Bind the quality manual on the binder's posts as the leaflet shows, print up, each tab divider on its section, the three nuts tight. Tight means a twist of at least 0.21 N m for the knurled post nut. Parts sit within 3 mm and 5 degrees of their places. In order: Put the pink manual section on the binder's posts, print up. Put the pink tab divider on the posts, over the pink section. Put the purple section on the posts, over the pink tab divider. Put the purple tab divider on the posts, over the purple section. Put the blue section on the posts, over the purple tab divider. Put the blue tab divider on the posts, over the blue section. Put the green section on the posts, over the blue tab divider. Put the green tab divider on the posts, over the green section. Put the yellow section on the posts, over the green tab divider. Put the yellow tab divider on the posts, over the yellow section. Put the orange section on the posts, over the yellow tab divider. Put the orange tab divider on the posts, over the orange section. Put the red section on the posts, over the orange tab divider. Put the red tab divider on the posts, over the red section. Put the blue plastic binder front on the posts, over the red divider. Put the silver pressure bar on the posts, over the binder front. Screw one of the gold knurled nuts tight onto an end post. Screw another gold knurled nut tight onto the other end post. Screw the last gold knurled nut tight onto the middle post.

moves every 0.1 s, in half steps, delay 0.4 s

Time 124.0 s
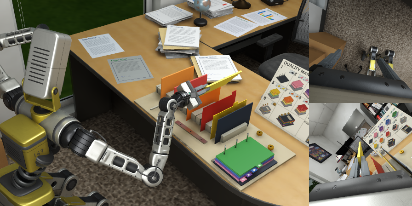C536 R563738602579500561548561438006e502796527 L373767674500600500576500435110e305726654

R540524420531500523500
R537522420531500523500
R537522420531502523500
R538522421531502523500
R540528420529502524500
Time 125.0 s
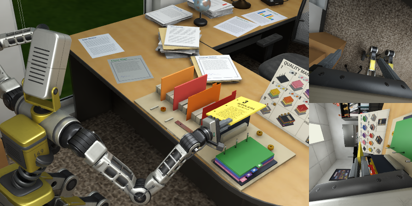C536 R582750561579500561514597482006e493805516 L373767674500600500576500435110e305726654

R521586470
R517568478
R509544487500502500500
R504526495
R502512499
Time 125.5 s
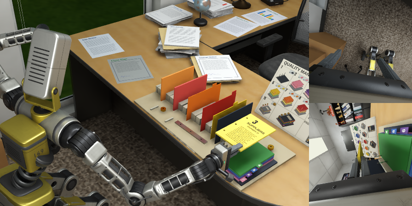C536 R592770542579500561501600500006e489810516 L373767674500600500576500435110e305726654

hold
hold
hold
hold
hold
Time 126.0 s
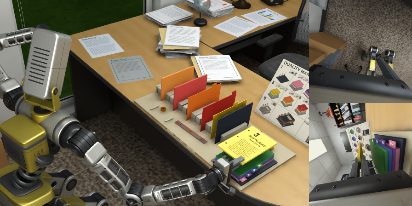C536 R595782539579500561500600500006e487813517 L373767674500600500576500435110e305726654

R500496500
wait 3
R498504501503500501500
R497512499
R499514498
R500512500
hold
